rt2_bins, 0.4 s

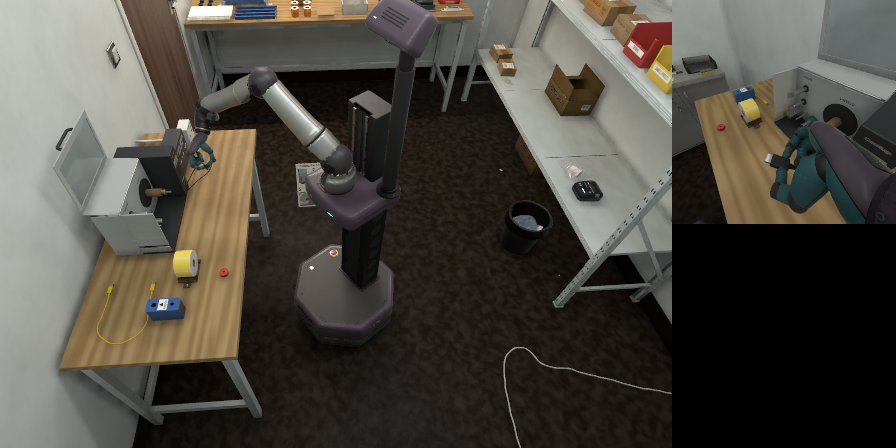R 394 -391 1020, -1 58 -82, 100 0 -1, 6, tips 18 29 106, 18 58 108, 7 43 67, -10 41 59, -21 41 54. Base. Camera 745 831 2115, -40 -49 -77, -77 63 0

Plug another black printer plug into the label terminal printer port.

0 130 100 195 137 127 38 241 128 128 128 128 128 128 128 128 128 128 128 128 128 128 128 128 128 128
